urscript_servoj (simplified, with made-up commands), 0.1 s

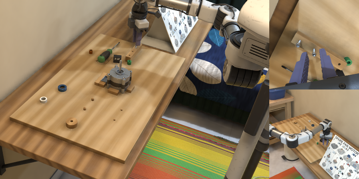R joints 62 90 -86 87 -91 94 -36, 782 -181 82, -1 -1 -100, -88 48 0, 23. Torso joints 619. Base. Camera -33 1008 898, 44 -66 -60, -79 -61 9
servoj([1.0739, 1.5667, -1.5002, 1.5118, -1.5816, 1.6481, -0.6284])
rq_move(202)
set_torso([0.619])
set_base([0.000, 0.000, 0.0000])

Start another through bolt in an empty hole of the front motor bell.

servoj([1.0750, 1.5596, -1.5067, 1.5131, -1.5883, 1.6401, -0.6285])
